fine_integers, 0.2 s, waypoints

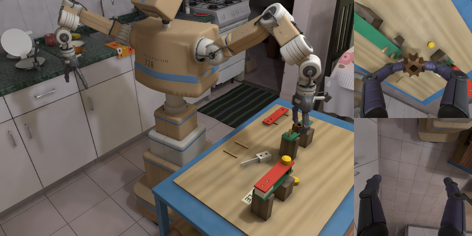R 371 -311 1016, 0 0 -100, 0 100 0, 126, tips 0 -74 146, 0 74 147. L 176 695 996, 1 1 -100, 82 57 1, 28, tips 0 24 130, 0 -21 131. Base. Camera 1105 883 1630, -66 -52 -55, -59 81 -6
37072,-31119,101634,-9,-31383,14,12610,0,-7440,14611,0,7365,14673,17580,69487,99601,14546,27825,240,2842,0,2426,13015,0,-2076,13100,0,0,0

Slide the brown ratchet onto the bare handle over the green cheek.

36992,-31129,101687,-11,-31393,-19,12610,0,-7436,14613,0,7361,14675,17495,69497,99639,14621,27743,288,1387,0,1410,12559,0,-477,12336,-5658,-1039,2
